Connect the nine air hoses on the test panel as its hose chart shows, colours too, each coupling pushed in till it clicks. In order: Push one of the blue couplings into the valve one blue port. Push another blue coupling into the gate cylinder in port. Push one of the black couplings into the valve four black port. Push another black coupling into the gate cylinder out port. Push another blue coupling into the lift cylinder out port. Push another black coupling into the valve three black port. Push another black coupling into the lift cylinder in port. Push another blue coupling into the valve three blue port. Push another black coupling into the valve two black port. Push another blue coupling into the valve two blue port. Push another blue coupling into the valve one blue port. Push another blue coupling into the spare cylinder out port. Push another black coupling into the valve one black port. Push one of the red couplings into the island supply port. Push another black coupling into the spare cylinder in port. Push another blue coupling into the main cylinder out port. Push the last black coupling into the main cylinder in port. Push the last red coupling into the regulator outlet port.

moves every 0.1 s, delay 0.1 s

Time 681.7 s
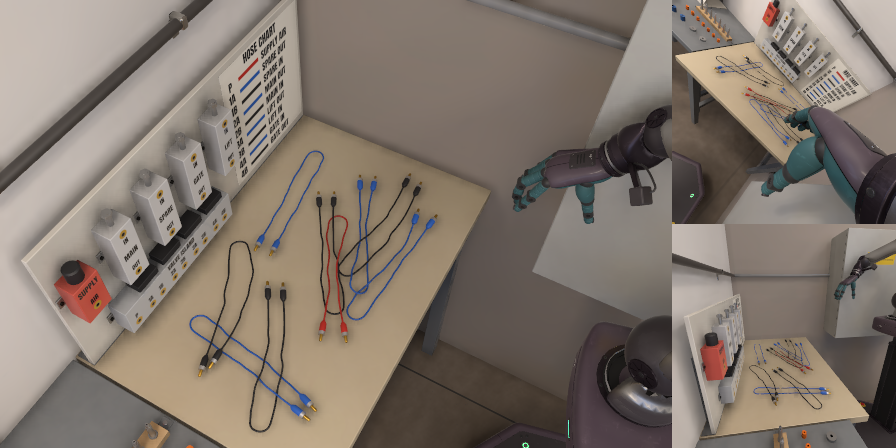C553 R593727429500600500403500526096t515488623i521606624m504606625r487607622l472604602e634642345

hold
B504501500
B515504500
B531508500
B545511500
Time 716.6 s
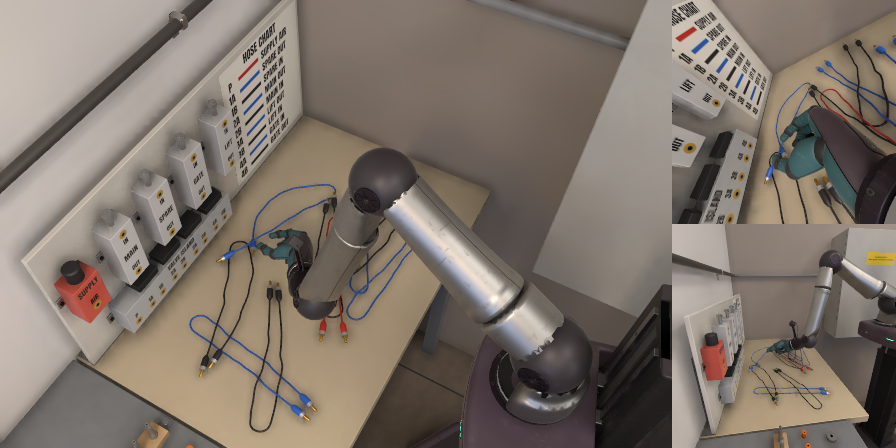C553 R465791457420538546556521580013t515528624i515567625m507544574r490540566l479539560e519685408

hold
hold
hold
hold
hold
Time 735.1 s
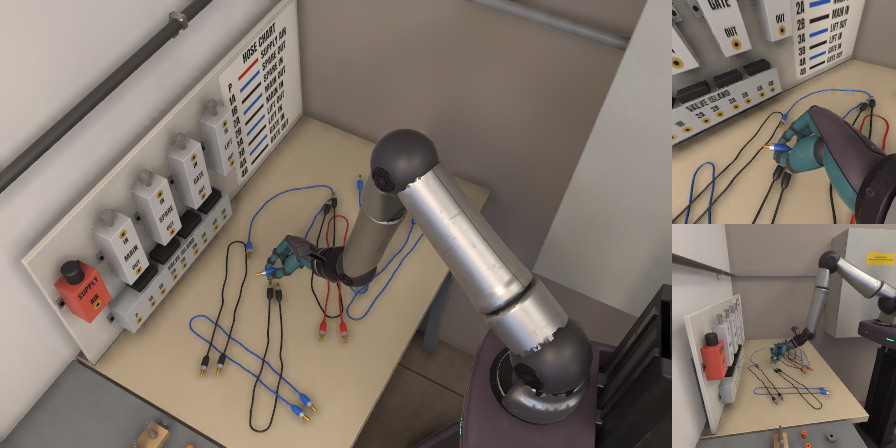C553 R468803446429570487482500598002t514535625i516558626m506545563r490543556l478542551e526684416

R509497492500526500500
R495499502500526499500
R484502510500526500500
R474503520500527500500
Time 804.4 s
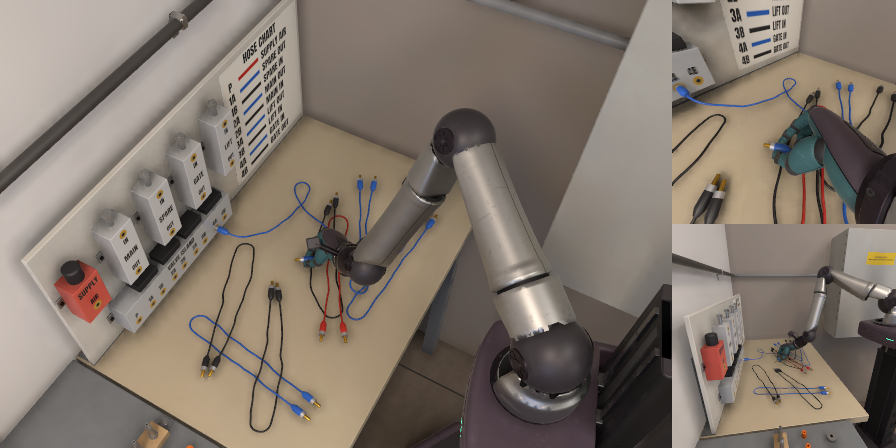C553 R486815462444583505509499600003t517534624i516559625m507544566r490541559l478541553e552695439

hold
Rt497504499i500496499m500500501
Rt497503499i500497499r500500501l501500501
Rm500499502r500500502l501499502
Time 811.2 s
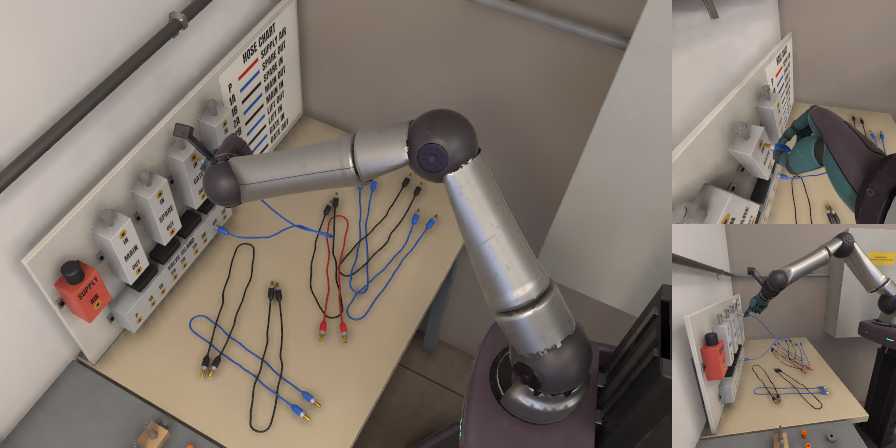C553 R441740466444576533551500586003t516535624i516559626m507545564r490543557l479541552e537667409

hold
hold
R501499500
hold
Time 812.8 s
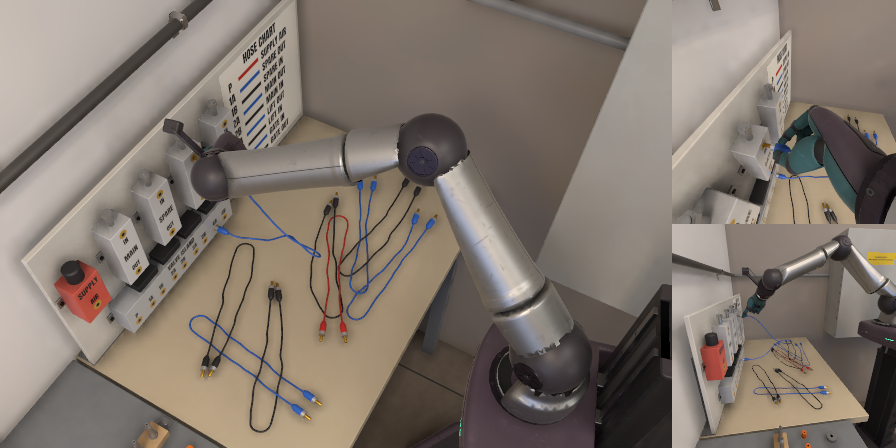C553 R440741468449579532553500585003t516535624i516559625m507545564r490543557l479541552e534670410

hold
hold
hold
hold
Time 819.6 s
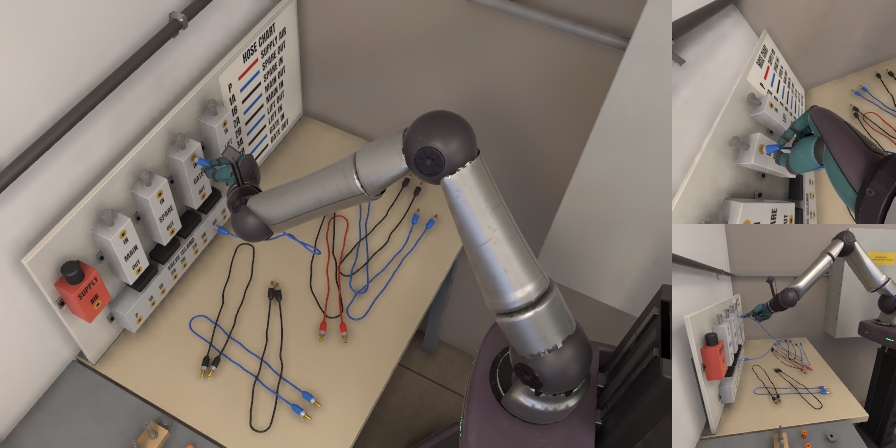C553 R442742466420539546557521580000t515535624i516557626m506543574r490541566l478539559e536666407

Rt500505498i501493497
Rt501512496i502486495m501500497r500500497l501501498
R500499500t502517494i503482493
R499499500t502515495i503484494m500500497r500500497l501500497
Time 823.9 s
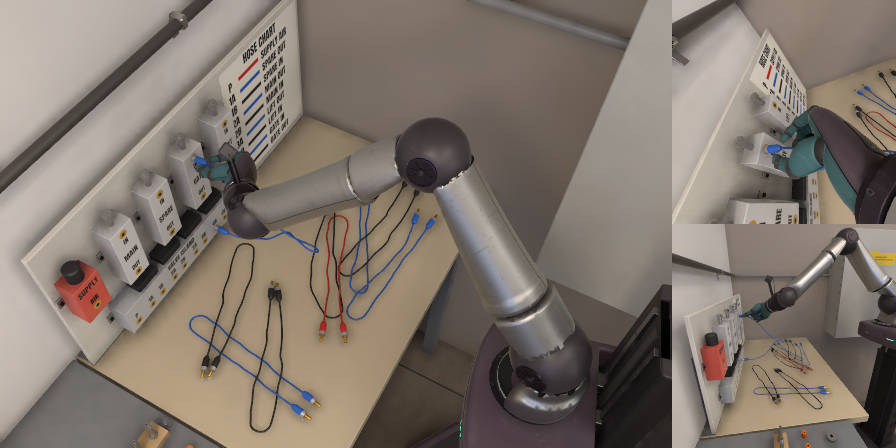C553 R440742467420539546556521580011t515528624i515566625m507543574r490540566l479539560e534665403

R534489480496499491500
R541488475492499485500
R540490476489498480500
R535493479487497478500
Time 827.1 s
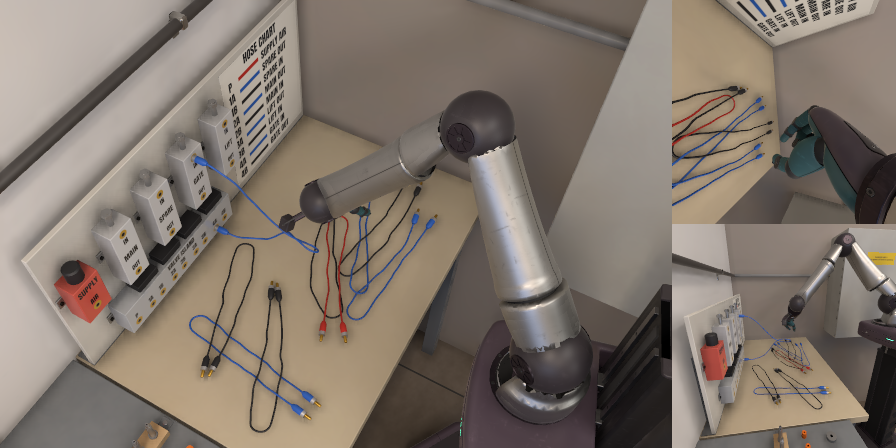C553 R516775469557581514479498598011t515528624i515566625m507543574r490540566l479539560e549664415

R534530528506478486500
R534530531506477487500
R533529536506476489500e504520522
R531527541506475490500e510522525
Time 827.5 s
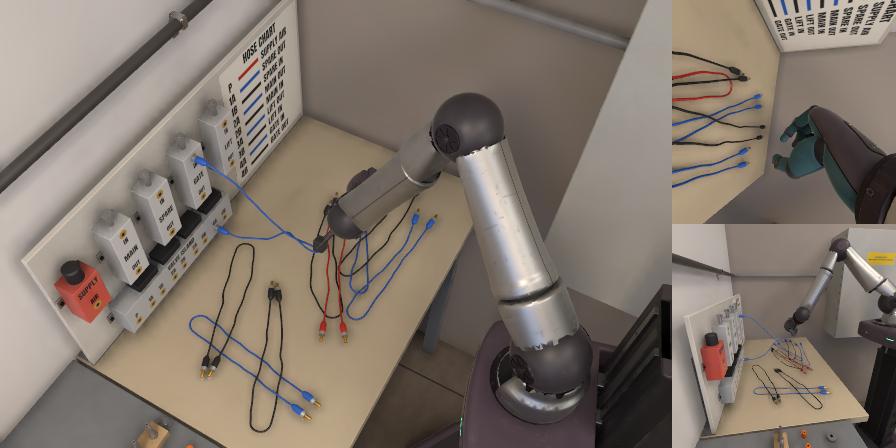C553 R526784479564570533456497590011t515528624i515566625m507543574r490540566l479539560e547669419

R530526546505474492500e518522528
R529524552504473495500e526522529
R527522557502473497500e536523531
R525521560501473499500
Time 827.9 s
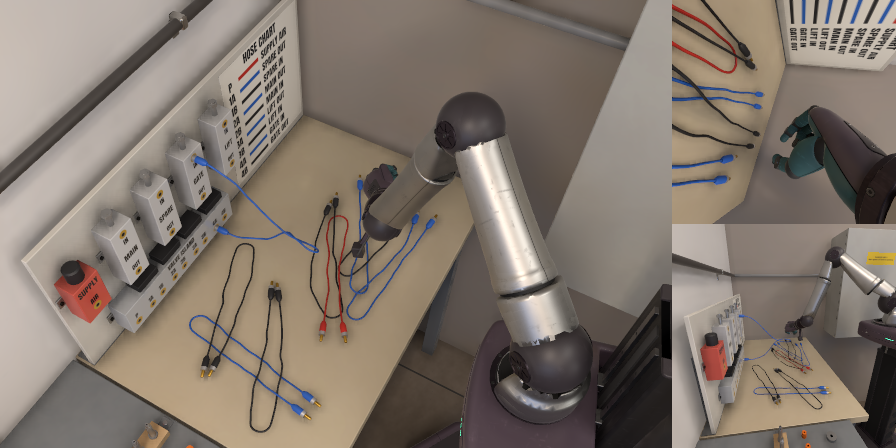C553 R535792494559561553434498575011t515528624i515566625m507543574r490540566l479539560e551676427

R522523558499475499500
R519525553499477500500
R515525540498482500500
R511523527499488501500
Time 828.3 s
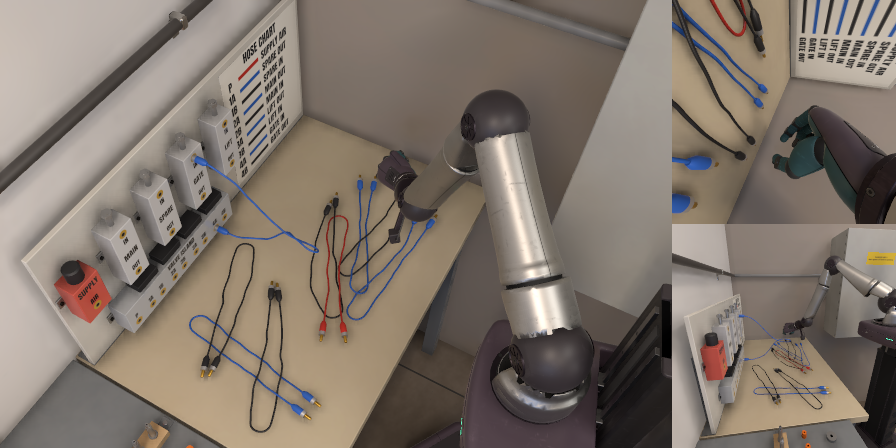C553 R541799512543560567416500555011t515528624i515566625m507543574r490540566l479539560e563684437

R506516514
R502508506500497501500
hold
R500500500
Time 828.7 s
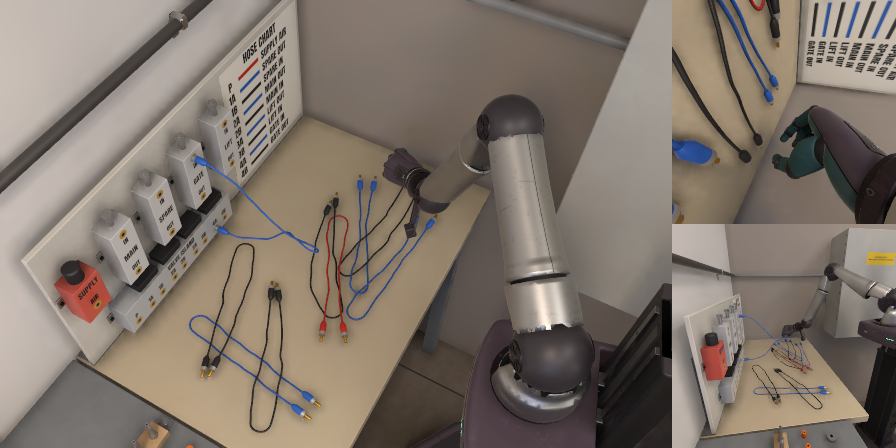C553 R543805519536561570411500546011t515528624i515566625m507543574r490540566l479539560e570691441

hold
hold
R500508499e502509504
R500517498e500516507
R500525498e499523509
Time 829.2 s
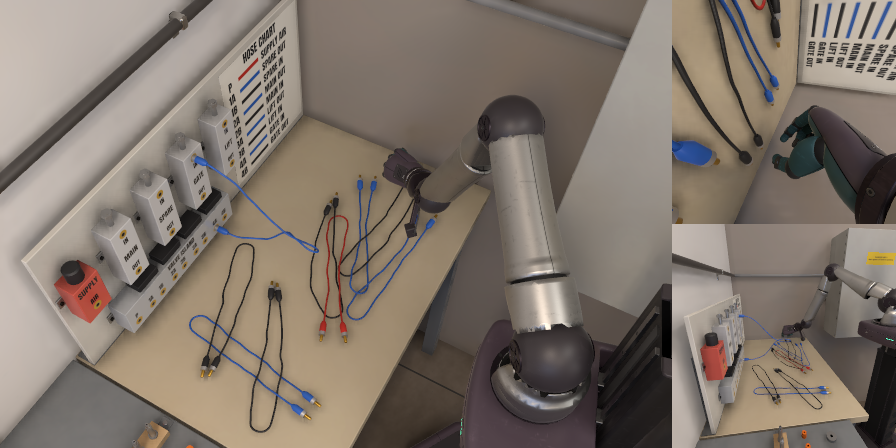C553 R543806519536562570411500545011t515528624i515566625m507543574r490540566l479539560e570691442

R500526499e498524509
R500521499e498520507
R500514499e499514505
R500507499e499508503
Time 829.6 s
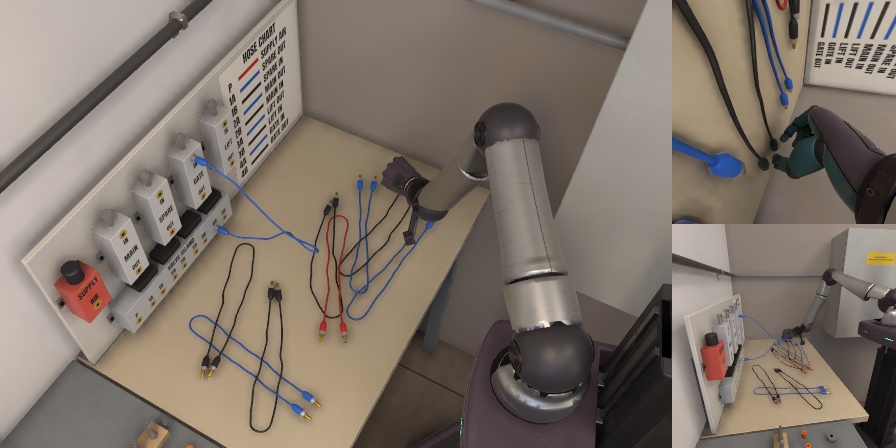C553 R543814519536562570411500546011t515528624i515566625m507543574r490540566l479539560e570698444

Re500503501
hold
R501500499500501500500
Rt501499500
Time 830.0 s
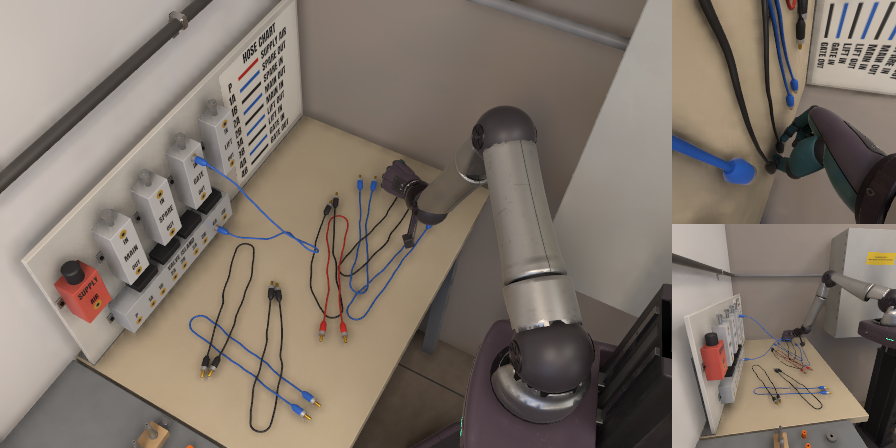C553 R543816519536561570411500546012t514528624i515566625m507543574r490540566l479539560e569700445

Ri500499500
hold
hold
Rt501504500i501495500
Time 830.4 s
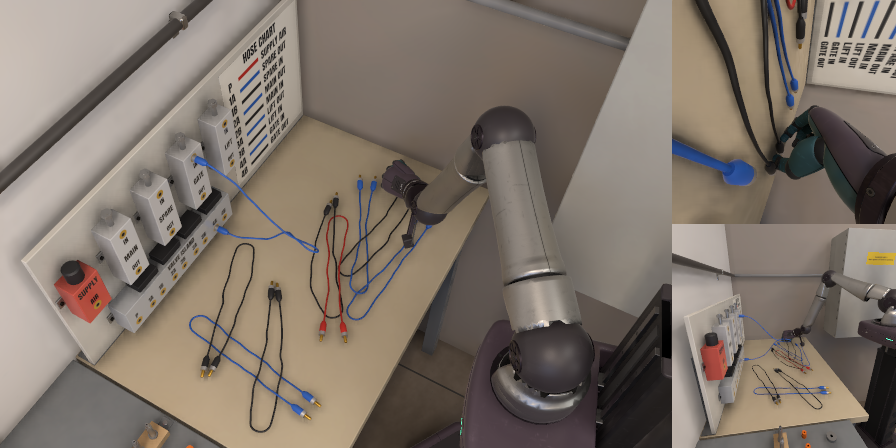C553 R543816519536561570411500546012t514528624i515566625m507543574r490540566l479539560e569700445

hold
R501501498i501494500
R501501498t501504500i501493499
Ri501493499
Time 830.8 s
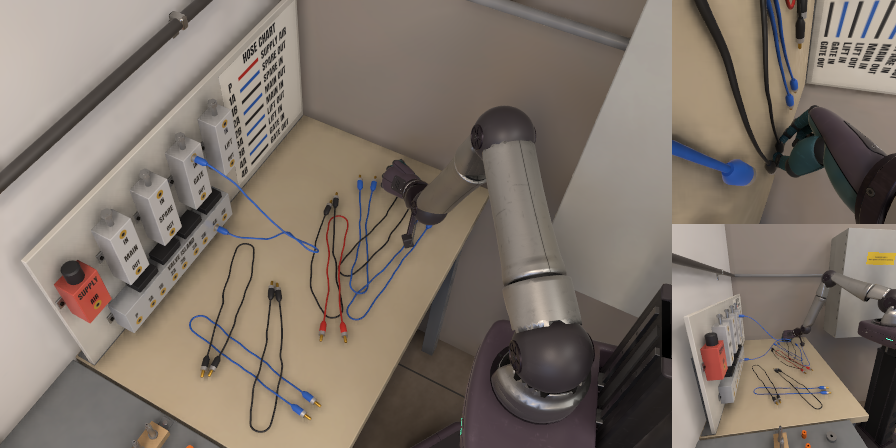C553 R542815519536561570411500546007t515531624i515563626m507543574r490540566l479539560e569700445

Rt500504500i501493499
Rt500504500i501494500
Rt501500500i500497499
Rt501504499i501493498m499500499l500500499
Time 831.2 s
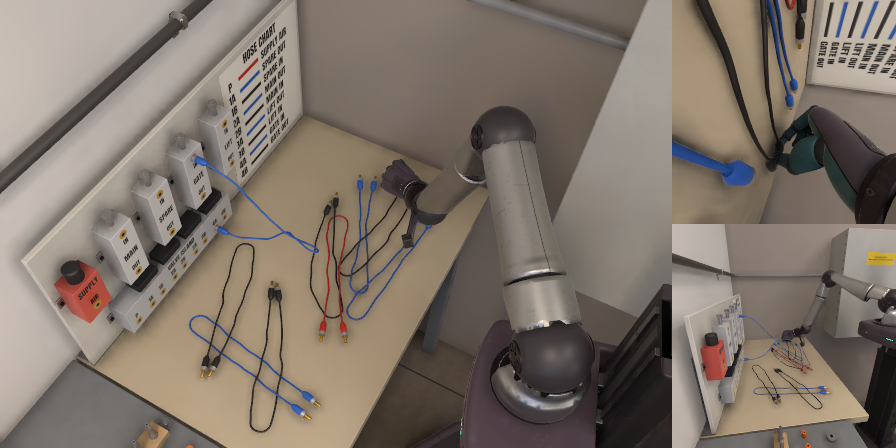C553 R542815519536561570411499546003t515534625i515560627m507543574r490540566l479539560e569700445

Rt501509497i502489496m500500497r500500497l500500497
Rt501512496i502486495
Rm500500497r500500497l501500497
Ri502486495m500500497r500500497l501501497
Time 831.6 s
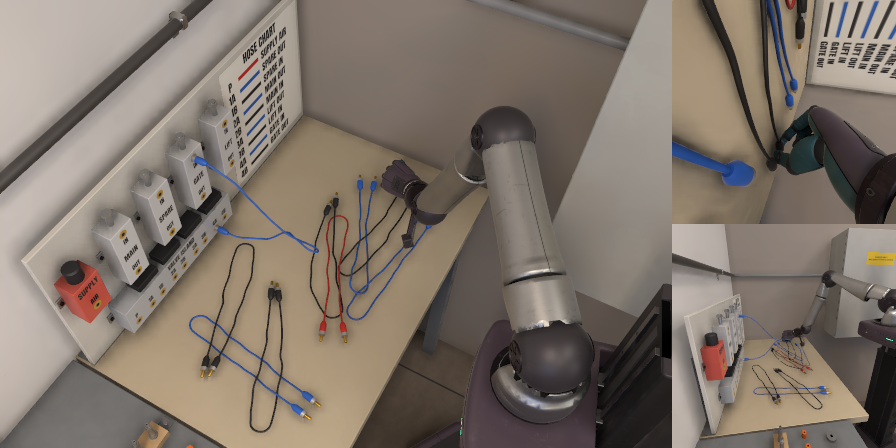C553 R542815519536561570411499546001t515535624i516559626m507543571r490540563l479539557e569700445

Rt501511497m500500497
Rm500500497r500500497l500500498
Rm500500497r499500497l500500498
hold
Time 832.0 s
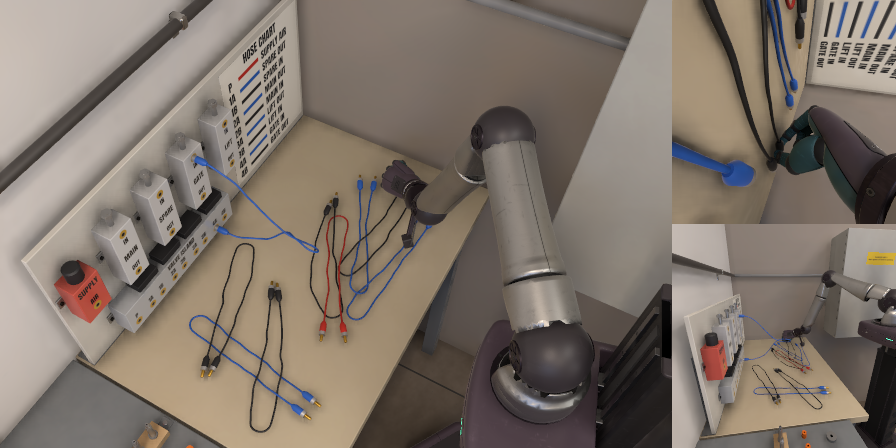C553 R542815519536561570411499546001t515535624i516559626m507544568r491540560l479540554e569700445

Rm500500497r500501498l500501498
hold
hold
Rm500501498r499501499l500501499
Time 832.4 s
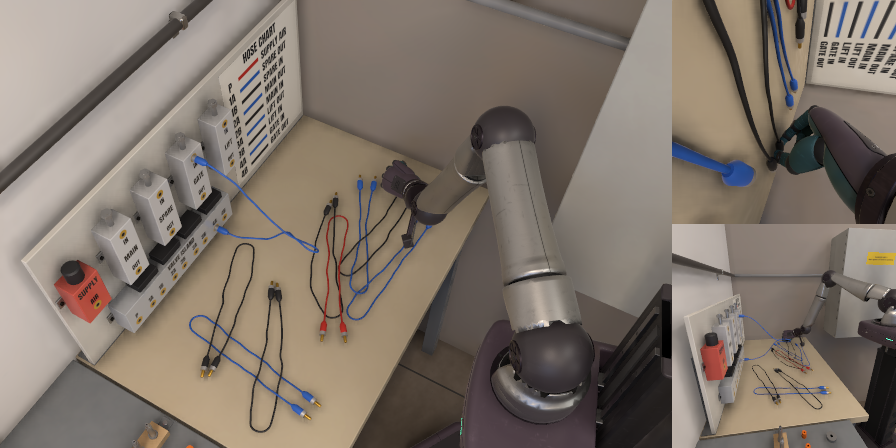C553 R542815519536561570411499546001t515535624i516559626m507544565r490541558l479540552e569700445

hold
hold
Rr500501499
hold
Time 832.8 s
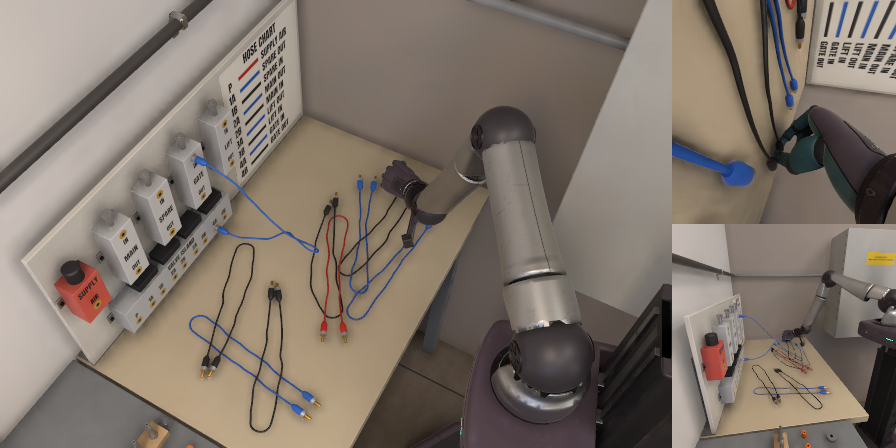C553 R542815519536561570411499546002t515535624i516559626m507545563r490542557l478541551e569700445

hold
hold
hold
hold
hold
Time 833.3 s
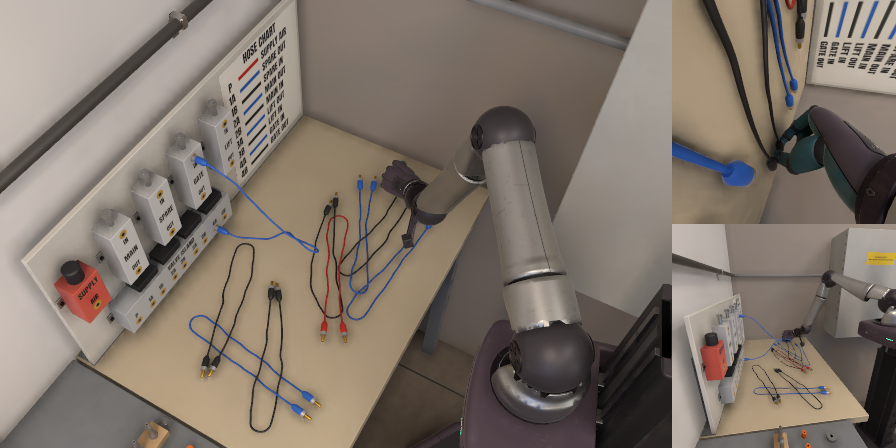C553 R542815519536561570411499546002t515535624i516559626m507545563r490542556l478541551e569700445

hold
hold
hold
hold
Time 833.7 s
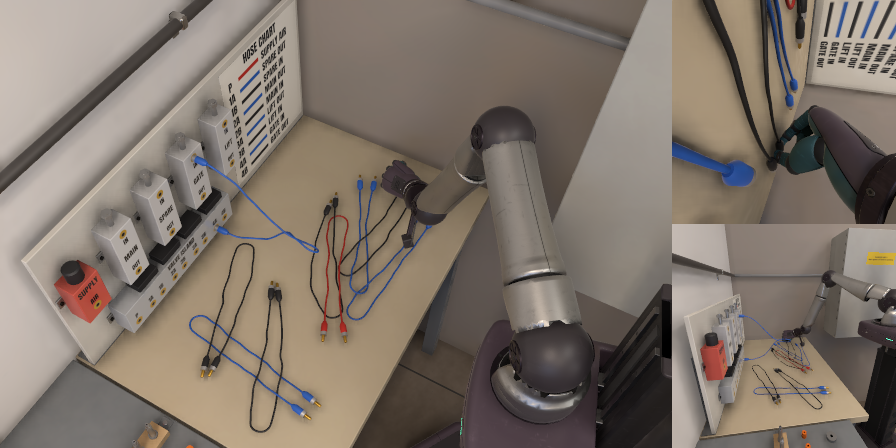C553 R542815519536561570411499546002t515535624i516559626m507545563r490542556l478541551e569700445

hold
R500490497500499500500t502512496i503484495
R497479495500497500500t501514495i503483494
R488463490500492500500e509468489
R478454484500486500500t501510497i502488496r500501499e514460485
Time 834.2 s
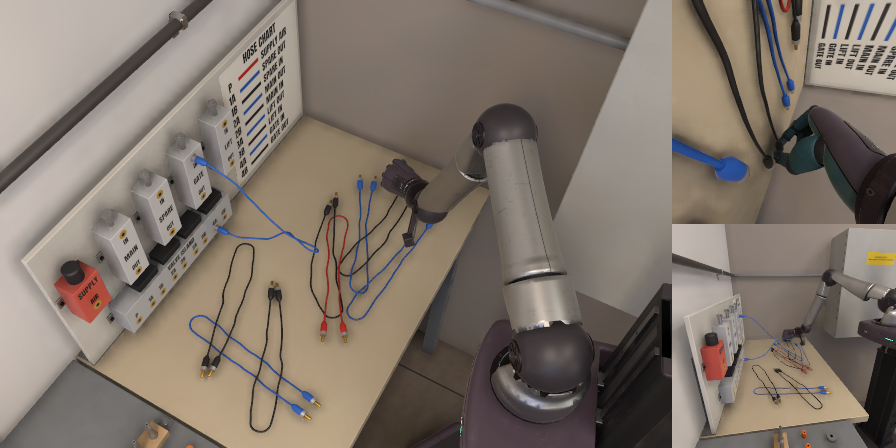C553 R542813519535561571411499545002t515535624i516558626m507545563r490542556l478541551e569698444

R470455479500480500500t501506498i501492497
R465462476500477500500t501507498i501491497r500501500
R462472475499475500500t501509497i501490496
R460479475499474500500t502512496i502489496
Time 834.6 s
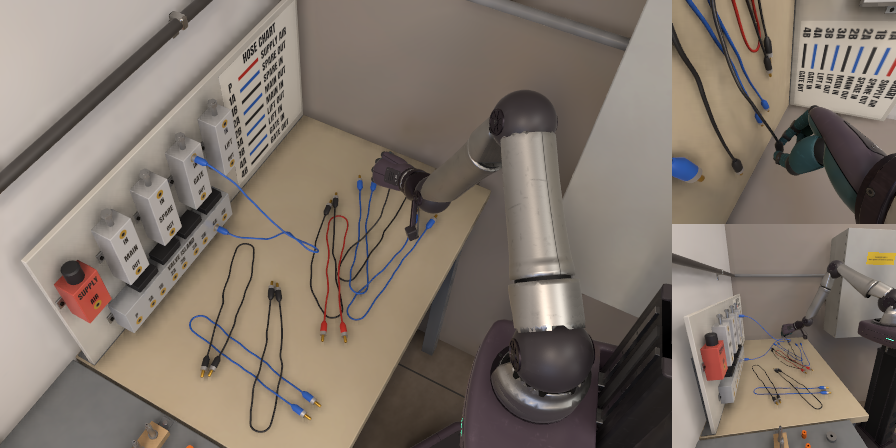C553 R532800513521561576404500526003t515534624i516558626m507545563r490543556l478541551e574687440

R458484475499474500500t502513496i502487496
R457488475500474500500t502515495i502486495
R456491475500474500500t502516495i503484494e522507503
R455494476500474500500i503484494
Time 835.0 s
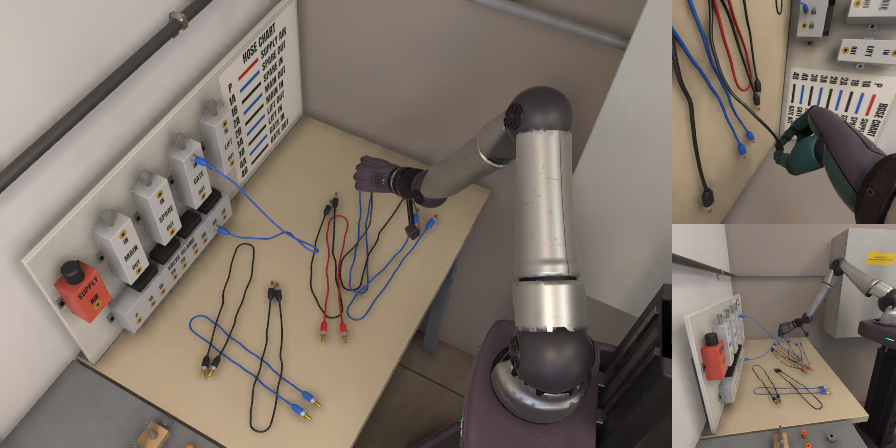C553 R519795506500562579400500499002t515535624i516558626m507545563r490543556l478541551e579683439

R454496476499474500500
R454497476499474500500
R453499477499474500500
R453500478499474500500
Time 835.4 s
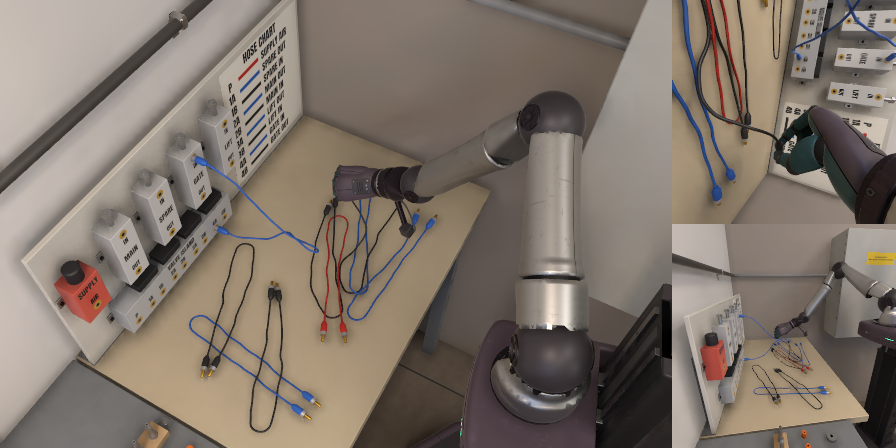C553 R503794498478562575404501472002t515535624i517558626m507545563r490543556l478541551e585688440

R453503478499474500500
R453505477499474500500
R452508475499474500500
R451509473499474499500t503513496i502487495
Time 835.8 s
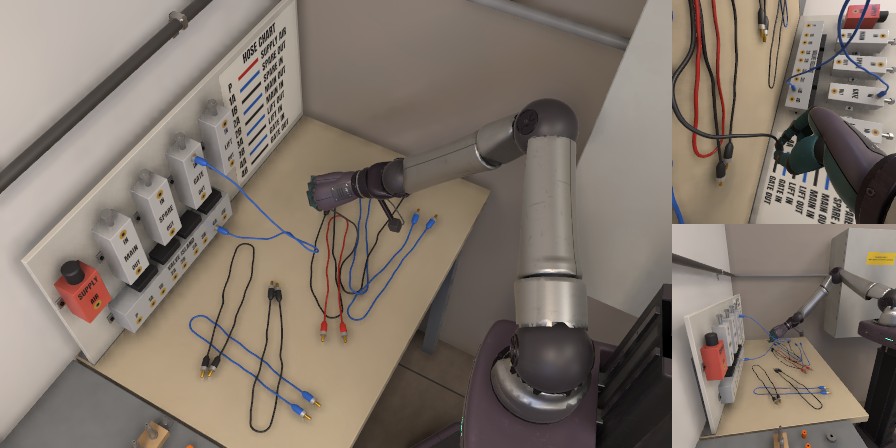C553 R488795491459563566415500447002t515535624i517558626m507545563r490543556l478541551e585695444

R451511472499473498500t502508498i500491497r500500499
R449511472499473498500t502507498i500493498r500499500
R446511471499474498500m500500501
R443511472499475499500r500500501
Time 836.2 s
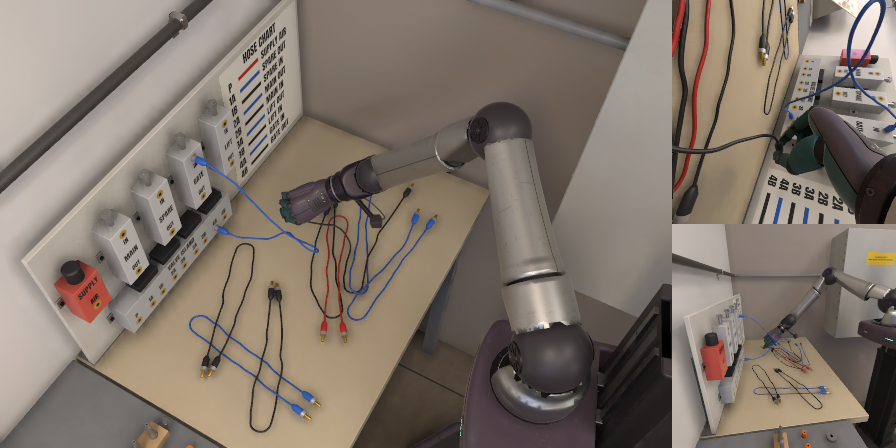C553 R472798483443564551433500426003t515534624i516558626m507545563r490543556l478541551e567696443

R443509478499479499500l500500501
R445507486499484499500e451529492
R454503496500490499500t500507498i501491497e461527493
R465501501
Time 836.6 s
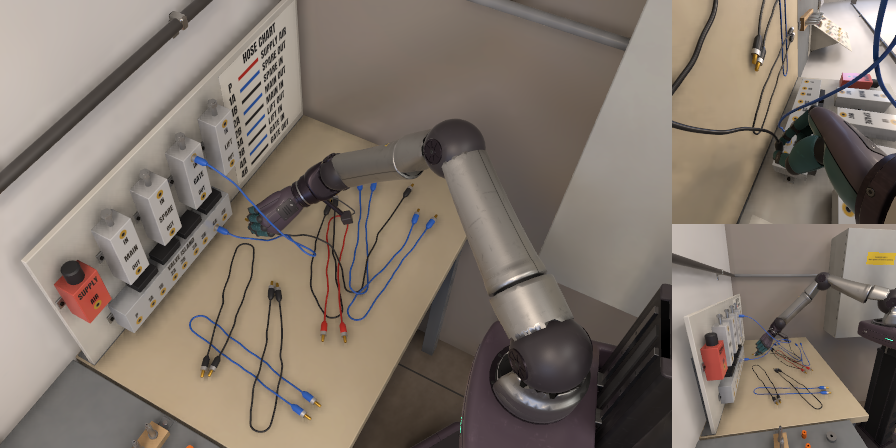C553 R454801476434566537451500413003t516534624i516559626m507545564r490543557l478541552e550703441

R479500503
hold
hold
hold
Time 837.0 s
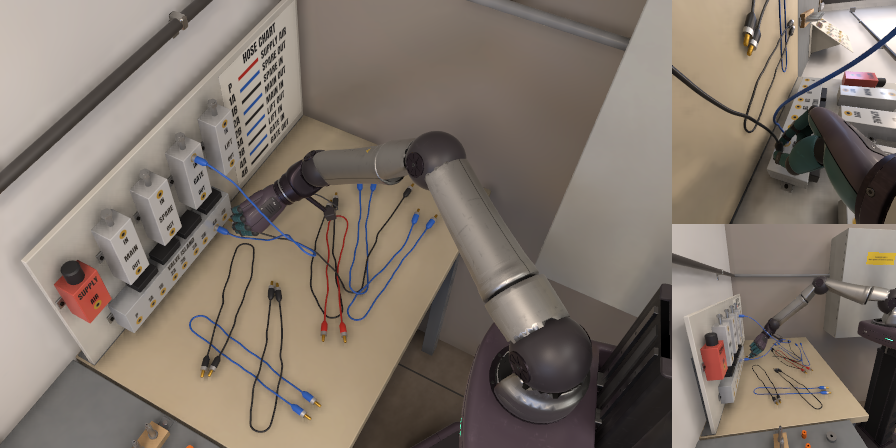C553 R447802477434566535453501411003t515534624i516558626m507545564r490543557l478541552e543709439

hold
hold
hold
R500498499
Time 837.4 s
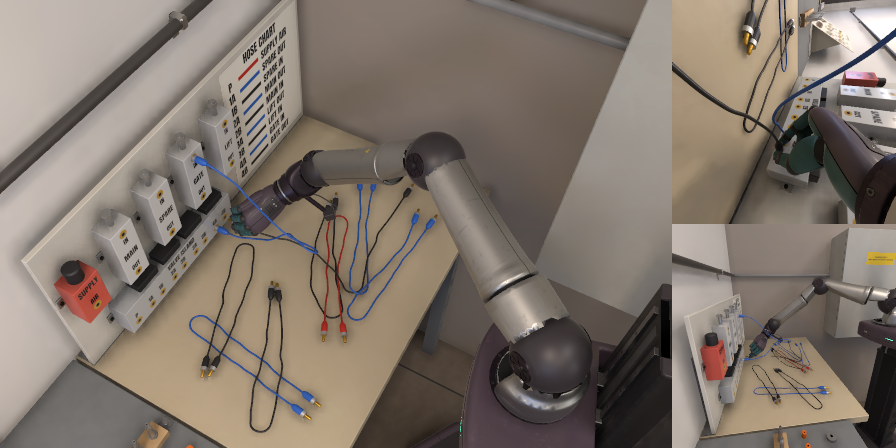C553 R447802477433566535453501412003t515534624i516558626m507545564r490543557l478541552e542709439

hold
hold
R500499499500499500500
hold
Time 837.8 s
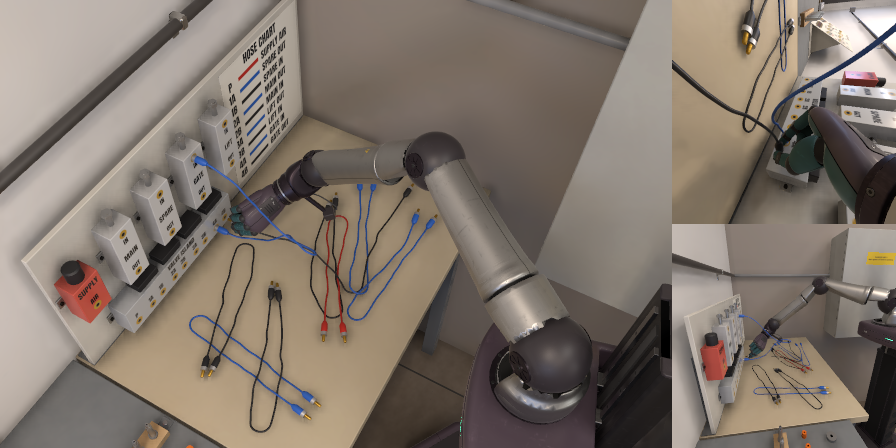C553 R446802477433566535453500412003t515534624i516558626m507545564r490543557l478541552e542709439

hold
hold
hold
hold
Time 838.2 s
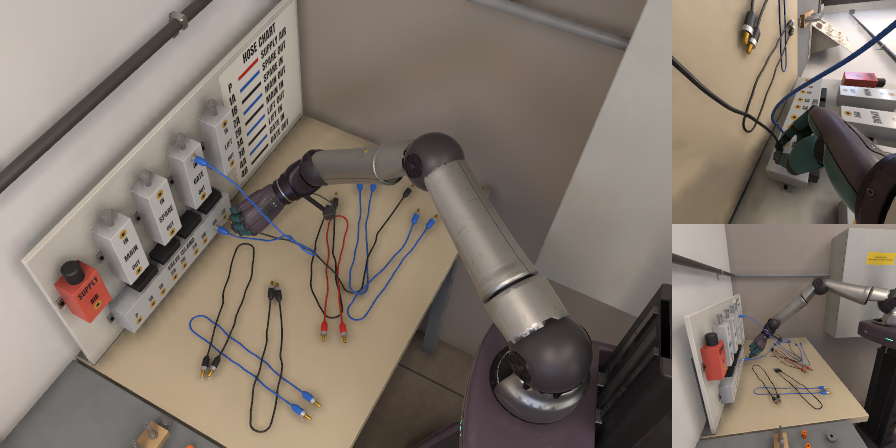C553 R446802477433566535454500411003t515534624i516558626m507545564r490543557l478541552e542709439

hold
hold
hold
hold
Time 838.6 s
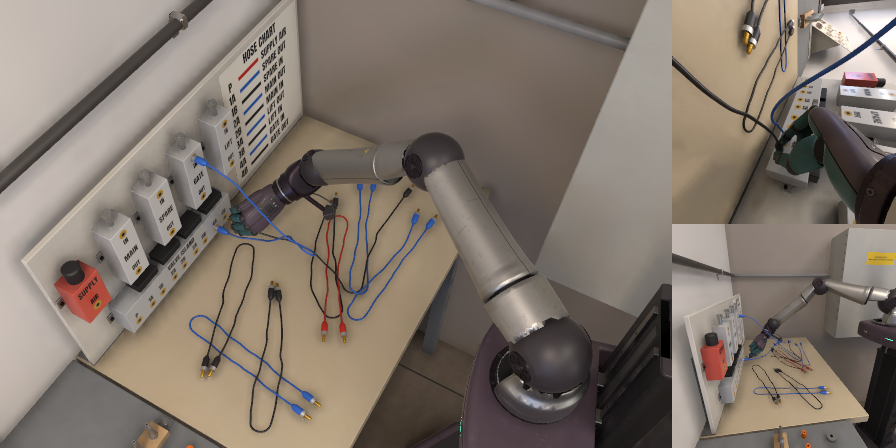C553 R446802477433566535454500411003t515534624i516558626m507545564r490543557l478541552e542709439

hold
hold
hold
hold
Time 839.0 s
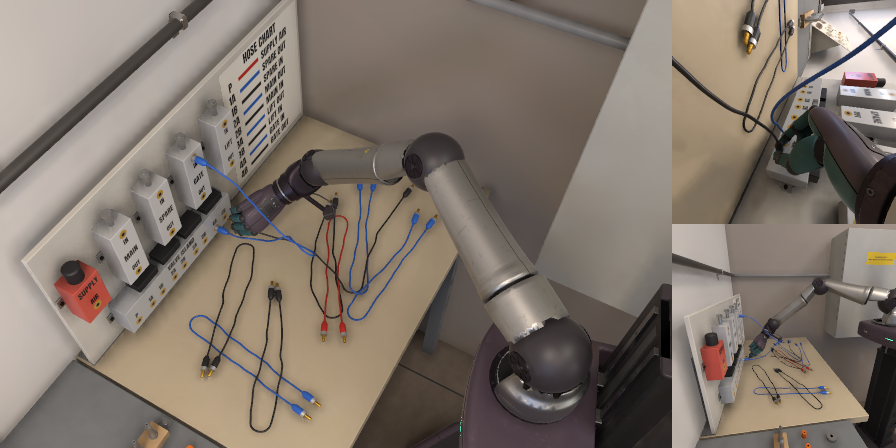C553 R446802477433566535454500411003t515534624i516558626m507545564r490543557l478541552e542709439

hold
hold
hold
hold
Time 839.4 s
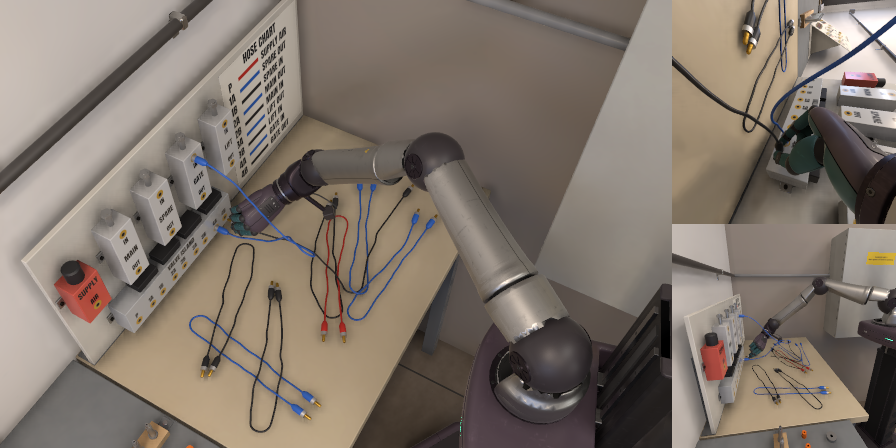C553 R446802477433566535454500411003t515534624i516558626m507545564r490543557l478541552e542709439

hold
hold
hold
hold
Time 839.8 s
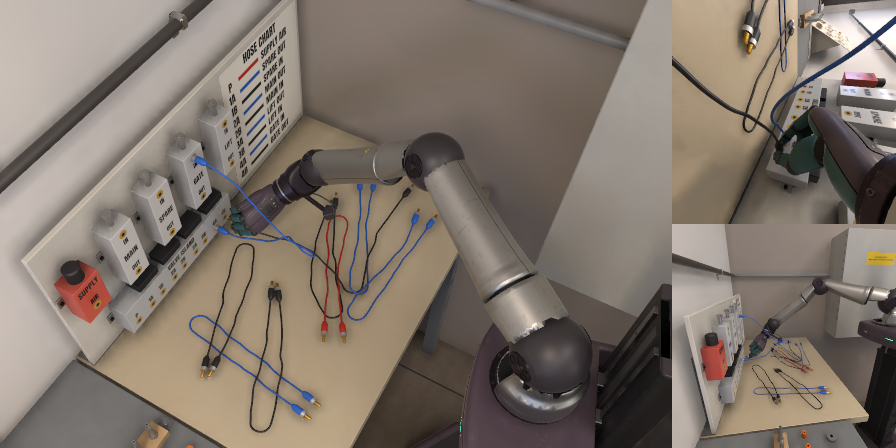C553 R446802477433566535454500411003t515534624i516558626m507545564r490543557l478541552e542709439

hold
R499499500500502501500
R496499502500503501500
R495499503
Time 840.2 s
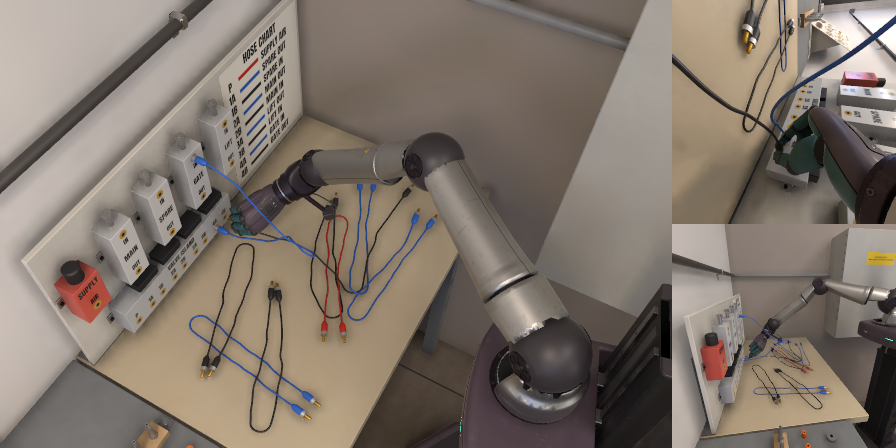C553 R446802477433566535453500412003t515534624i516558626m507545564r490543557l478541552e542709439

R494499502500502500500
R496499501
hold
hold
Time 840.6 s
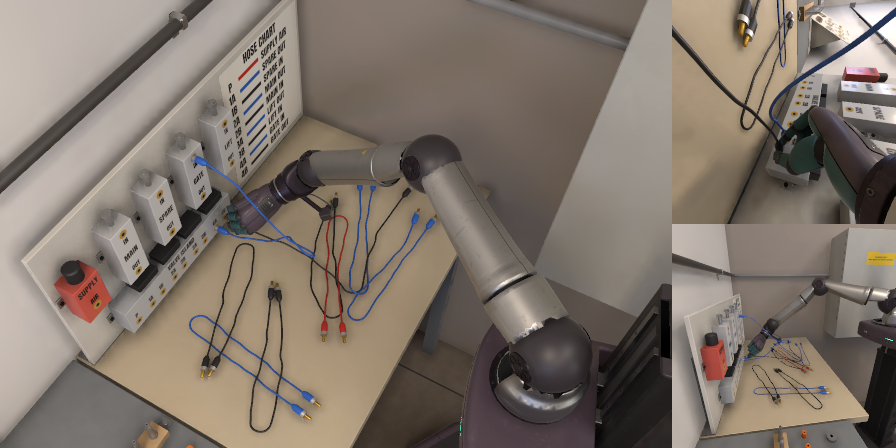C553 R444802478434566536452500413003t515534624i516558626m507545564r490543557l478541552e541710439

hold
hold
hold
hold
